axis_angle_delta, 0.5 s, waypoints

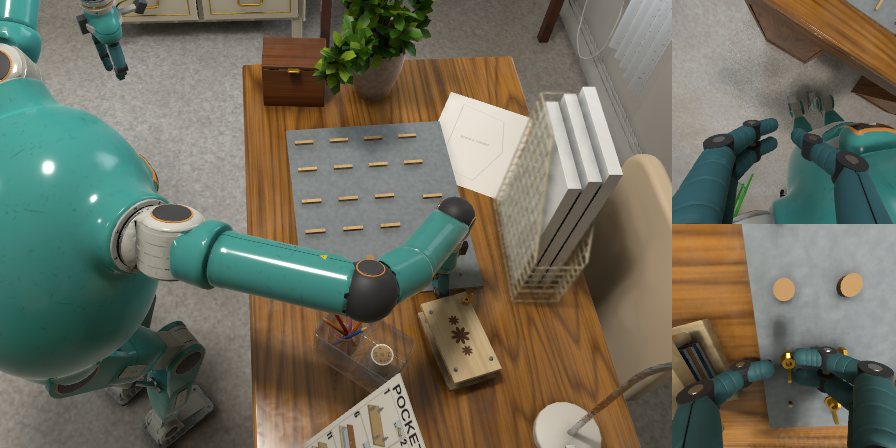R 506 -500 13, 0 -1 -100, 63 78 -1, 18, tips 0 -18 129, 12 17 130, -12 17 130. L 253 149 321, 0 1 -100, -26 -97 0, 14, tips 0 16 146, 12 -14 147, -12 -14 147. Base. Camera -173 -789 1271, 42 35 -84, 70 -71 5

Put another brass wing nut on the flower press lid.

right position: 0.0 0.0 -0.7; rotation: 0.04 -0.96 0.29 0.1; gripper: 1.7; thumb: 0.0 0.0 0.1; index: 0.0 0.0 0.1; middle: 0.0 -0.1 0.1
left position: 0.0 0.0 0.0; gripper: 1.4; thumb: 0.0 0.1 0.0; index: 0.0 -0.1 0.0; middle: 0.0 -0.1 0.0
base: 0.0 0.0 0.0
